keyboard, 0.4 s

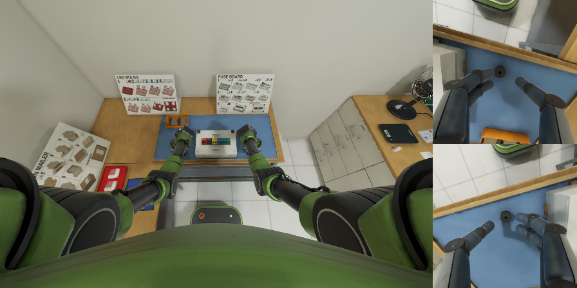R 231 961 436, 0 100 0, -99 0 17, 36, tips 0 -27 145, 12 26 146, -12 26 147. L -234 960 429, 0 100 1, -98 0 -18, 36, tips 0 27 146, 12 -26 147, -12 -26 147. Base. Head 0 63. Camera 1027, 0 89 45, 100 0 0

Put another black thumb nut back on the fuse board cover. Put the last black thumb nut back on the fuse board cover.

R> f1 w1 L> f1 w1
